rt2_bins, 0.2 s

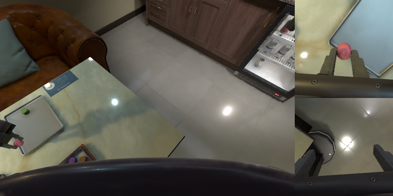R 456 -436 485, 1 0 -100, 0 -100 0, 110. L 283 548 86, 1 1 -100, 97 -24 1, 27. Base. Camera 121 0 695, 52 -1 -86, -2 -100 0

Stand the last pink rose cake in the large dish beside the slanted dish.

0 128 128 128 128 128 128 0 96 100 127 128 128 157 193 128 128 128
